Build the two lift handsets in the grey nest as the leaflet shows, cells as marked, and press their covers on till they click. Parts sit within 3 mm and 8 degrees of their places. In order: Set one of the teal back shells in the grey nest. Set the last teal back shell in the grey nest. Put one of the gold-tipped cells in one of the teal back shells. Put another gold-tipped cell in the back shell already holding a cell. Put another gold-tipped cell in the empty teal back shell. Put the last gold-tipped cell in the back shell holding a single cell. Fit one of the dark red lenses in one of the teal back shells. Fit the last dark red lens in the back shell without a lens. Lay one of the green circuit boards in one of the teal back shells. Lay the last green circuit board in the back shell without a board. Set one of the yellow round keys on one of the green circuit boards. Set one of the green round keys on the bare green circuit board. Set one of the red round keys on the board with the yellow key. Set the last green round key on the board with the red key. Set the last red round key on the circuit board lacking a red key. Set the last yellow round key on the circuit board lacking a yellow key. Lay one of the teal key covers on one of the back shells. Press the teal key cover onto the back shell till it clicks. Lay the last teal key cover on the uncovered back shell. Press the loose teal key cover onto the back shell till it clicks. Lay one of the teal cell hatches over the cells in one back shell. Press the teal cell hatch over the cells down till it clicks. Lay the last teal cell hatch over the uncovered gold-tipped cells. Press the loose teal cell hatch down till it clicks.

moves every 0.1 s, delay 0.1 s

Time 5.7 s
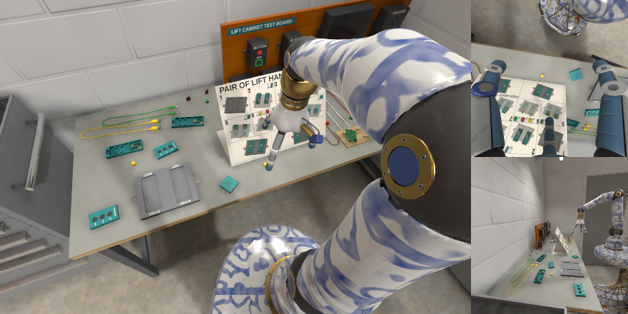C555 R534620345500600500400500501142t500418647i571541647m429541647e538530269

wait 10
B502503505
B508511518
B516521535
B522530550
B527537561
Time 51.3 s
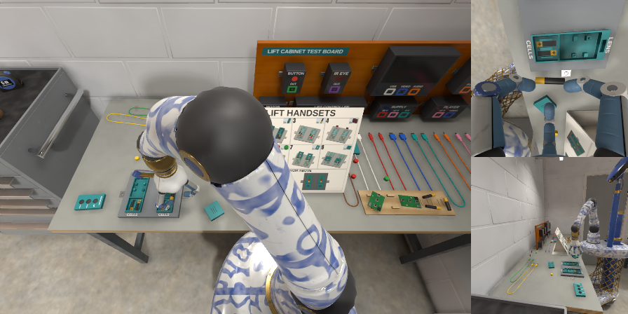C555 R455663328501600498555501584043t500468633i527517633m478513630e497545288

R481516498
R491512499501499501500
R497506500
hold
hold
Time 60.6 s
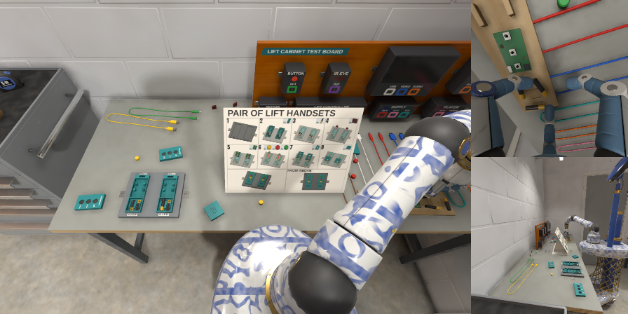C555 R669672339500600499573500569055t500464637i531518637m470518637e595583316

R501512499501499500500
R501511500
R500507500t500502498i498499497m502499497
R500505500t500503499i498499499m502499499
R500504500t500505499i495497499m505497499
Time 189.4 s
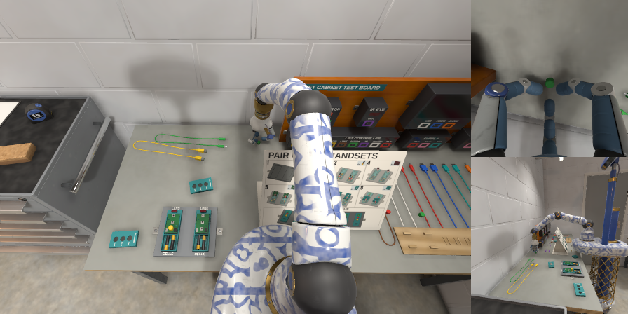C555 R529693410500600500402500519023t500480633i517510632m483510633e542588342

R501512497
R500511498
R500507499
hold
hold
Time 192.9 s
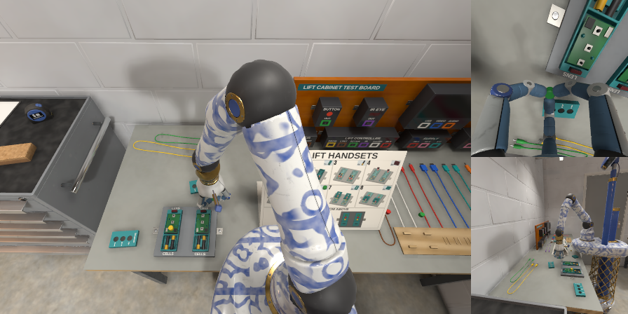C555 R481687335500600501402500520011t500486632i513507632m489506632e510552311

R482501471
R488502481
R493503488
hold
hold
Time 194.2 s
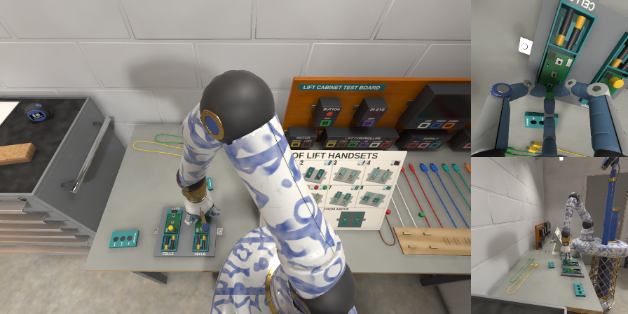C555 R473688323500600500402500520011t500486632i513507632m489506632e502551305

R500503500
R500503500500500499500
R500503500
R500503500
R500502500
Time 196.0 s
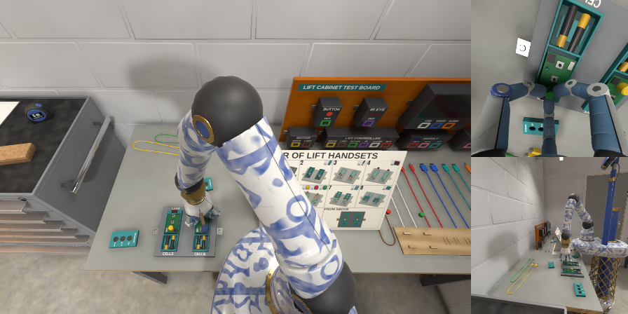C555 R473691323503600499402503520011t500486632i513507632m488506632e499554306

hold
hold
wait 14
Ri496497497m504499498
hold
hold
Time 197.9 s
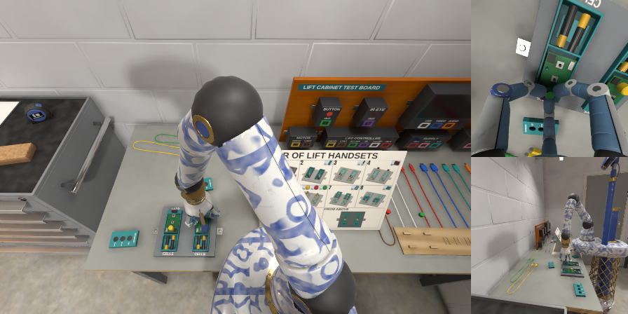C555 R473691323503600499402503520011t500486632i513507632m488506632e499554306

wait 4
Ri496498498m503498499
Rt500501499i499499499m501499499
R500499500t500499500i501500500m499500500
Rt500499500i501501500m499501500
Rt500498500i501501500m498501500
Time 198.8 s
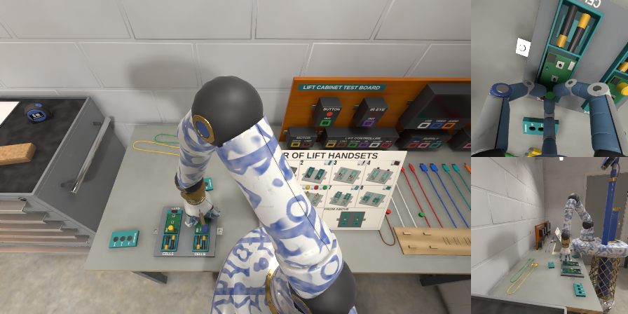C555 R473691323503600499402503520013t500485632i514507632m488506632e499554306

Rt500498500i501501500
Rm499501500
Rm498501500
Rt500499500m498501500
hold
R500498500
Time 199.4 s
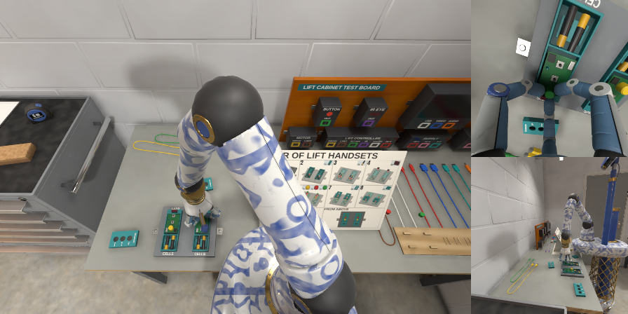C555 R473691323503600499402503520018t500483632i515508632m485508632e499554306

R501493500
R502487501t500498500i502502500m498502500
R508476503
R515466505
R522459507500499500500
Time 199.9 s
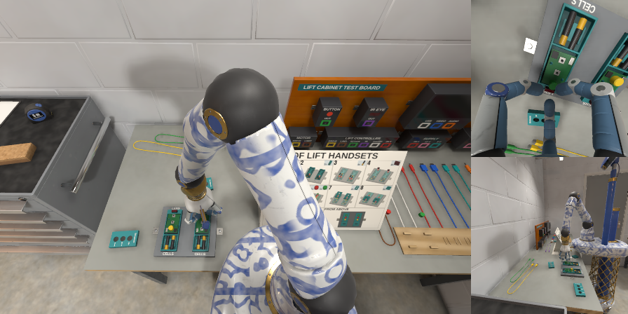C555 R475683324503600499402503520023t500481632i517510632m483510632e503550304

R527456509
R530455509500499500500
R530455509
R531455509
R531455510499499500500
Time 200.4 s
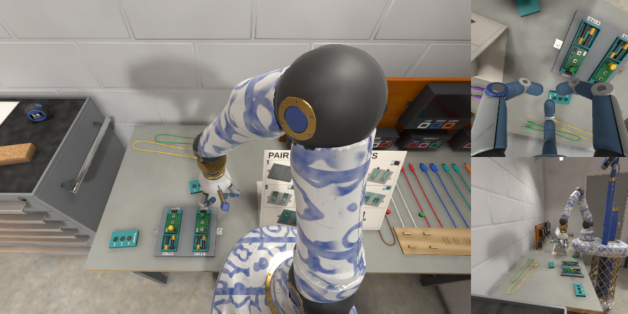C555 R490660328502600500402502518023t500480632i517510632m483510632e523536291

R530455510
R530454510500499500500
R531455510
R533456511
R537461513499499500500
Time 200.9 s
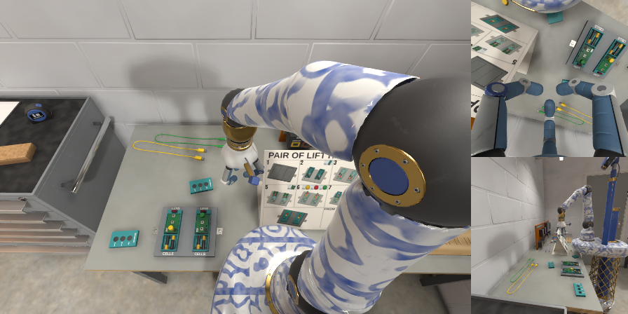C555 R506636333500600500401500517023t500480632i517510632m483510632e534530272

R541467514
R547477514500498501500
R551488514
R554495511500498501500
R555499508
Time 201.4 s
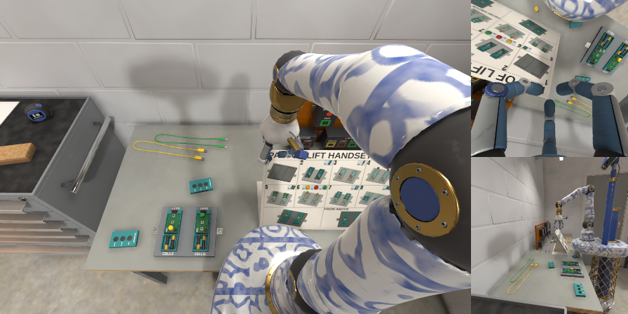C555 R530623339498600499401498514024t500480632i517510632m483510632e538529265

R556500503500498500500
R556500499500498500500
R556500496500498501500
R556500495500498501500
R556500494500498501500
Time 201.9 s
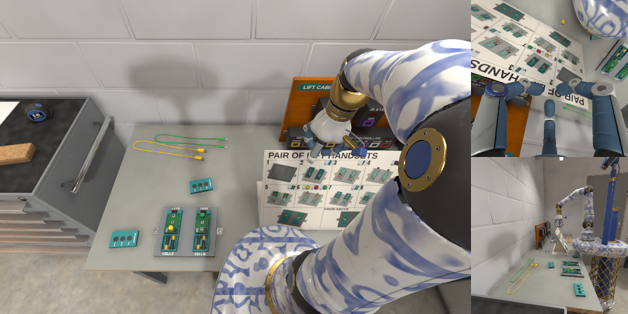C555 R560623339495600499401495510024t500480632i517510632m483510632e541529267

R555501494500498500500
R556501494501498500500
R556500495501498500500
R556500495500499501500
R556501494500499501500
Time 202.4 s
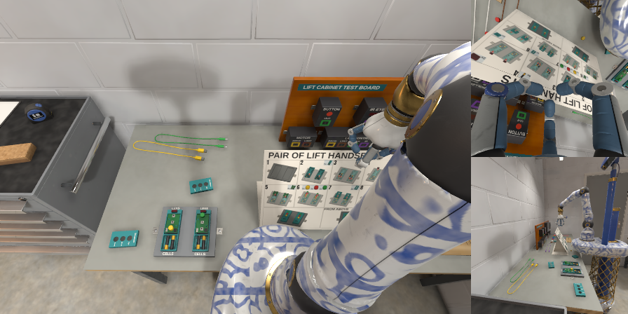C555 R589623335493600500400493507024t500480632i517510632m483510632e546531274

R556501494500498500500
R555500494500498500500
R556500495
R556502495501499500500
R554505494501499501500
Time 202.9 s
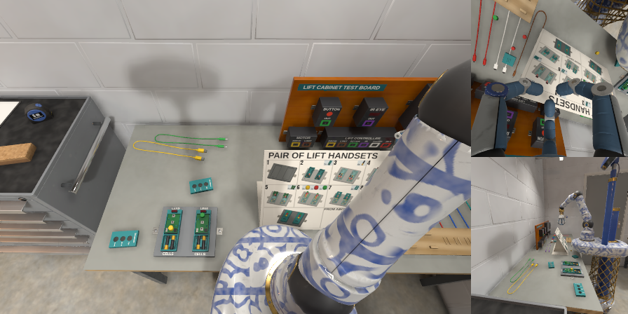C555 R618623332490600499401490504023t500480632i517510632m483510632e558536288

R553511494
R544525495500499500500
R533538497e527522517
R519548499e519519516
R508554500e514516513
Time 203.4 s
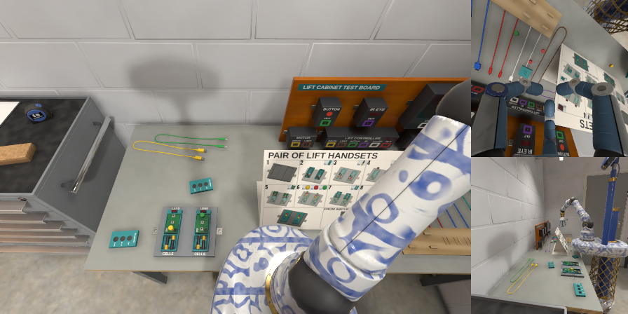C555 R641635329489599499401489502024t500480632i517510632m483510632e576547298

R501555500e512515512
R498555500e513517512
R498555500e514519512
R499555500e517521508
R499554501e521522503
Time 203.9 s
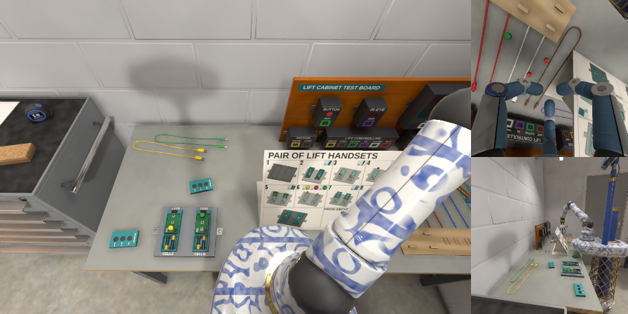C555 R642665328489599499401489502024t500480632i517510632m483510632e585557305

R499552500e524522499
R500546500
R500538500
R499526501e512514498
R499516500e510507494
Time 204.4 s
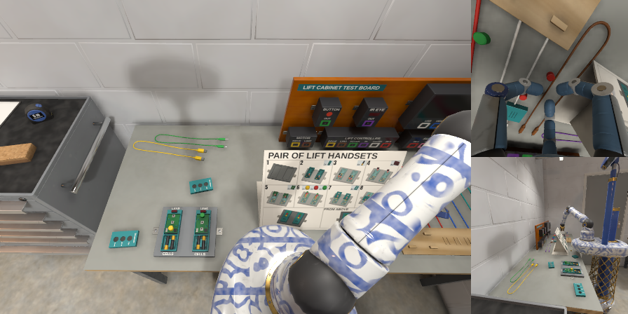C555 R642690329489599499401489502024t500480632i517510632m483510632e595570306

R500508499501501500500e505503496
hold
hold
hold
hold
hold
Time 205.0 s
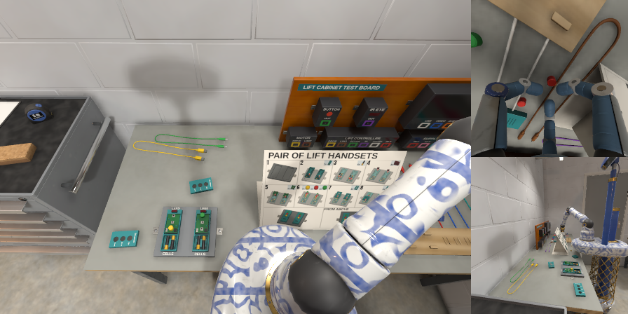C555 R642692329489599500401489503024t500480632i517510632m483510632e598572305

hold
R499501498501500501500
R499503495502500503500e509502489
R500507494502500504500e513505486
R500511495502500503500e512508489
R499511497
R499507499
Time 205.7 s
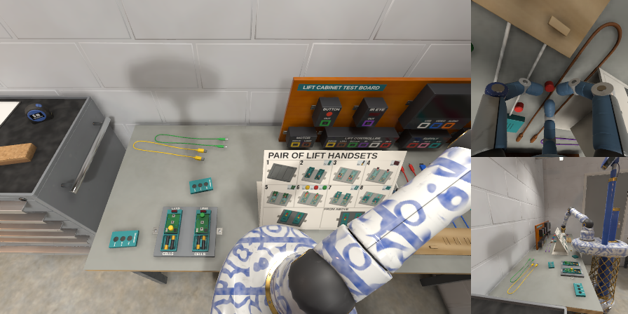C555 R642695327485599502401485502024t500480632i517510632m483510632e602574301

R500503500
hold
hold
Rt500503500i498499500m502499500
Rt500505500i496498500m504498500
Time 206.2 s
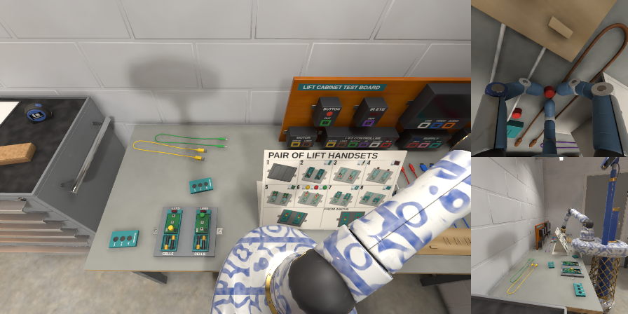C555 R642697326485599503401485502024t500480632i517510632m483510632e603575300

Rt500505500i496498500m504498500
Rt500504500i496497500m504497500
Rt500504500i496497500m504497500
Ri496497500m504497500
Rt500500499i498499498m502499498
Rt500502497i495497496m504498496
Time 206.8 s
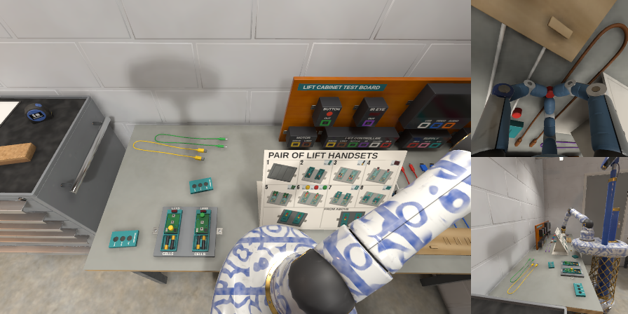C555 R642697326485599503401485502011t500487633i512507633m488507633e603575300

R500499500
R500494500i496498497
R500486500t500501499i498499498m501499499
R500472500
R500461500
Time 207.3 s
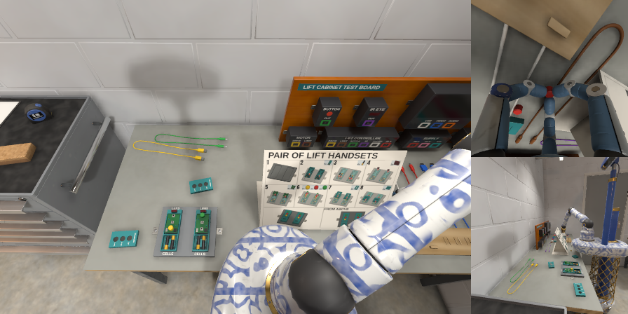C555 R642694326485599503401485502011t500486632i512507632m488507631e602573300

R500452500t500502499i498498499m502499499
R500446500t500503499m503499499
R500444500i497497498m504498498
R500444500
R501444500t500503498
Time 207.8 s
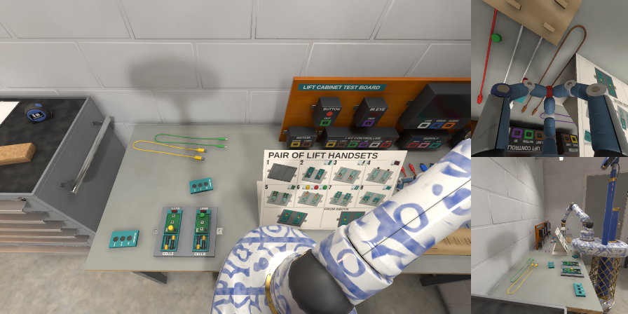C555 R642669326485599503401485502010t500487632i512507632m489507632e593558295

R501444500499499501500e482482493
R500445500e483484494
R500444500e485485493
R498445500
R494447501
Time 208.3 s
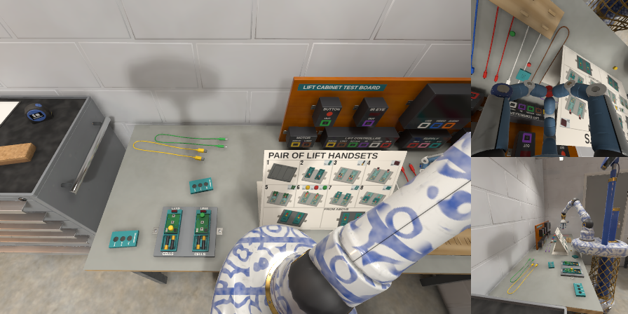C555 R642639326485599503401485502010t500487632i512507632m489507632e584548290

R482452503500501501500
R469460505
R456474506500502500500
R448488507499503500500
R445496507499503501500
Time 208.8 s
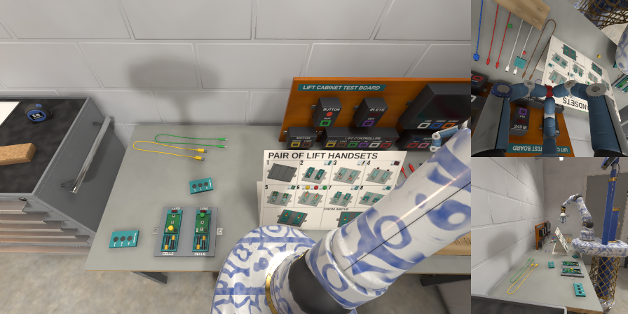C555 R629616328485599504401485504010t500487632i512507632m489507632e570539284

R444499507499503501500
R444500507500504500500
R444500507500504500500
R445500507500504501500
R445500508500504501500
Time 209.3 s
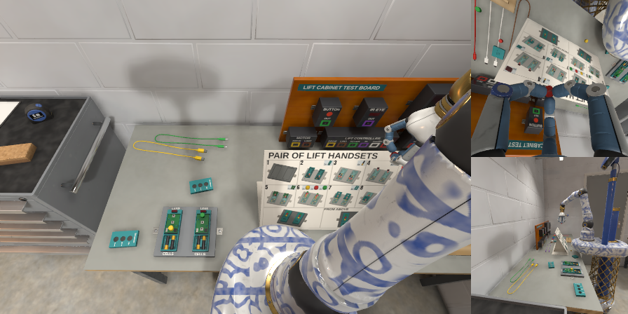C555 R600615332486599504402486510010t500487632i512507632m489507632e552531275

R445500508500505501500
R444500507499505501500i497496498m503497498
R444500507500505501500
R444500507500505501500
R445501507500505501500
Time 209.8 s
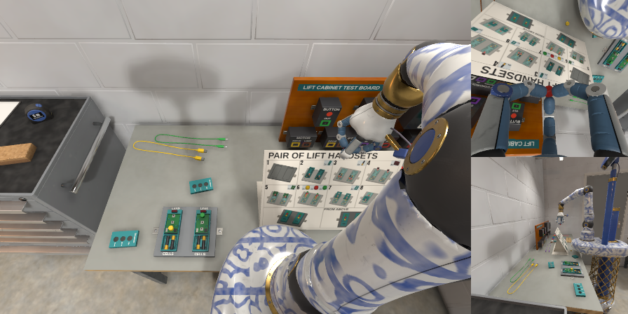C555 R570615336486599505403486519010t500487632i512506632m488506632e541529265

R446502508500505501500
R446506508500505501500
R446512506500504501500i496499498
R450521501500504501500
R453528496500504501500
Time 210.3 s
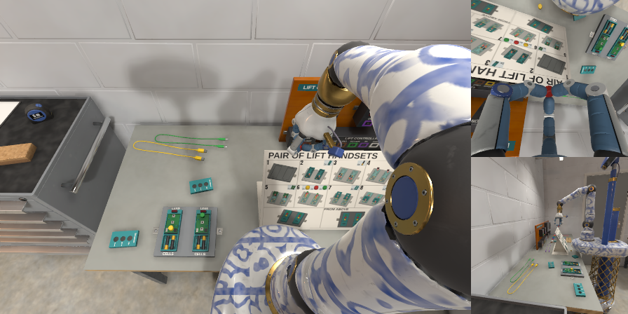C555 R541618340487599506405486528010t500487632i512505632m488506632e536529261

R456531492501504501500
R456532489501504501500
R456532487500504501500
R456532487500504501500
R456532488500504501500
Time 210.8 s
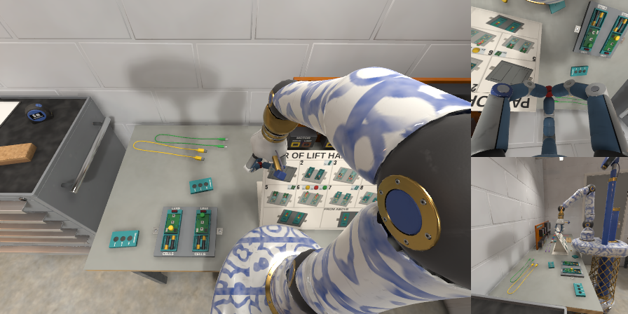C555 R517634336487599507407486535010t500487632i512506632m488506632e535529264

R455532488501504501500
R455532488501504501500
R455531488500503501500
R455532487500503502500
R455532487500503502500
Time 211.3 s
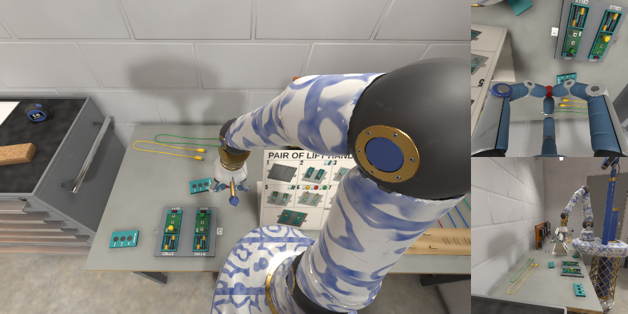C555 R493652330488599509410486541010t500487632i512506632m488506632e535531279

R455532487500503501500
R454532487500503501500
R455533487500503501500
R456532487500503501500
R457532488500503500500e454524511
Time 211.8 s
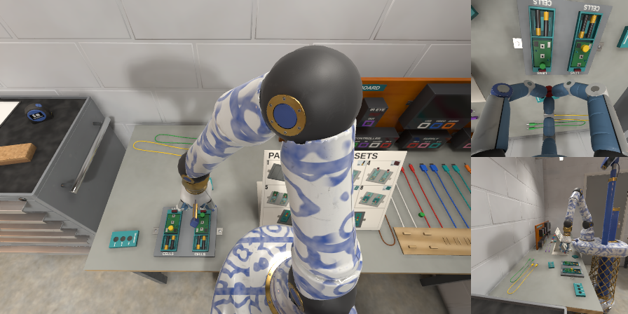C555 R469669323488599509413485546010t500487632i512506632m488506632e517540296

R458531489e455525507
R464529490500502501500
R473524492
R484518496
R492513499
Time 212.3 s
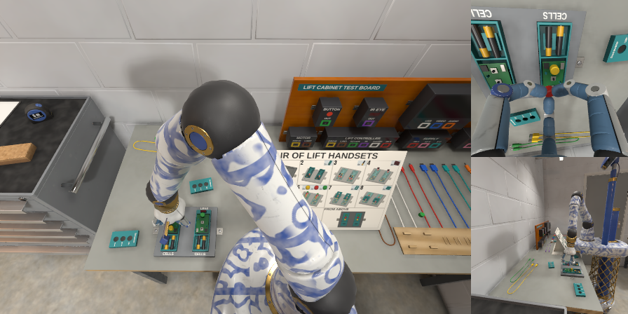C555 R449684318488599509415485550010t500487632i512506632m488506632e496552299

R497507499i497499498m503498498
R500502500t500502499i497500499
hold
hold
Ri498499498m502499498
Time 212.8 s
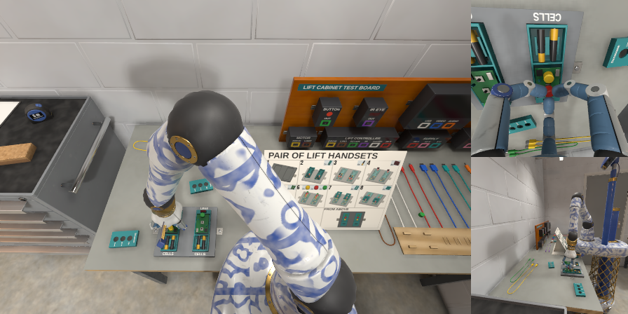C555 R447688317488599510415484550010t500487632i511507632m488506632e492554299

hold
hold
R500501501499500500500
R500502502498500501500
R500502503498500501500
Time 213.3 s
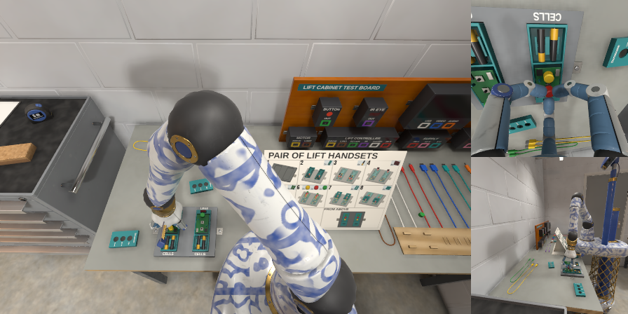C555 R447688318488599509415485550011t500487632i511507632m488506632e492555300

R500502502
R500503500
R501503500
R501503500
R500502500
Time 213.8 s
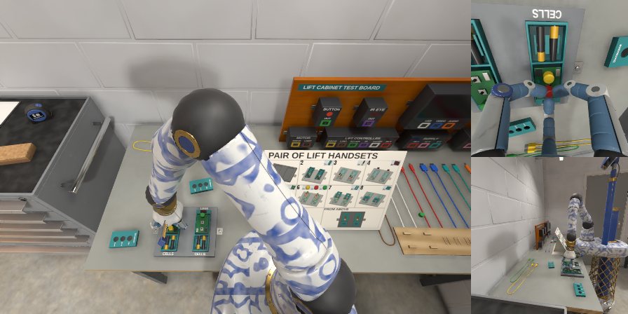C555 R447689318487599508415485550011t500487632i511507632m488506632e493556302

R500502500
R500502500
R500503500
R500503500
R500499500i498498499m503499499
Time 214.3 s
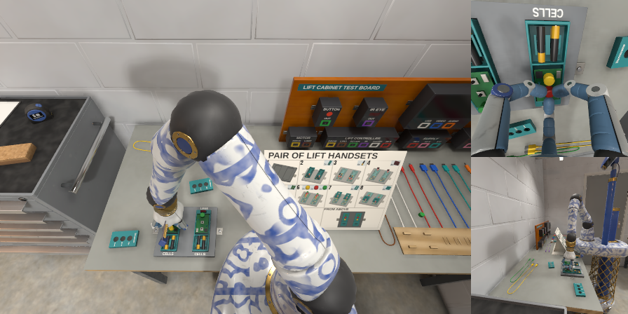C555 R447691318487599508415485550010t500487632i512507631m488506631e491557302

hold
R500500500m504499499
Rt500503498i497498498
Rm503499499
hold
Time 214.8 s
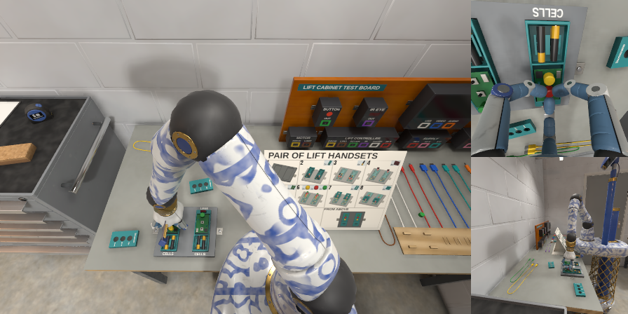C555 R447690318487599508415485550010t500487632i512506632m488506632e492557302

Rt500502499i498498499m502499499
hold
hold
hold
hold
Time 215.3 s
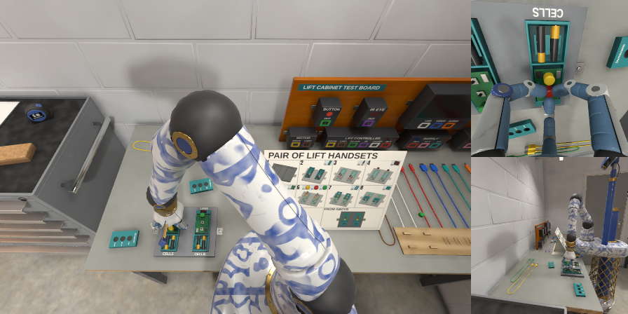C555 R447690318487599508415485550010t500487632i512506632m488507632e492557302

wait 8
R500499500
R500498500
R500498501500499501500
R500499501500499502500
R500500501
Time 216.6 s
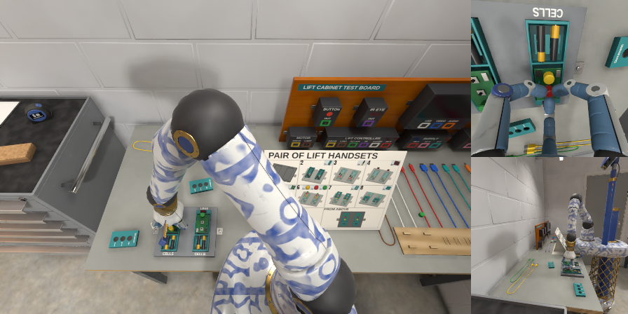C555 R447690318486599508415484549010t500487632i512506632m488507632e492556302

R501501501
R501502500
R500503500
R500499500t500502498i497499498
hold
